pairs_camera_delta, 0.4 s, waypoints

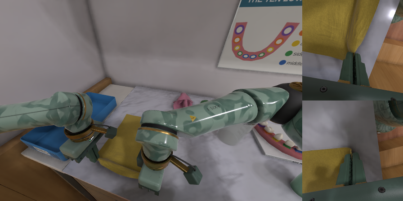R 10 234 327, -2 84 54, -31 51 -80, 3. L -193 193 378, -2 84 55, -30 52 -80, 3. Base. Head 2 36. Camera 417, 0 -81 -59

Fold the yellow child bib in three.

R: position x=+9 y=-38 z=+7 rotation rx=-5.5 ry=-1.2 rz=+1.4 grip=+2 | L: position x=+8 y=-36 z=+6 rotation rx=-5.2 ry=-1.1 rz=+1.4 grip=+1 | base forward=+0 left=+0 turn_left=+0.0
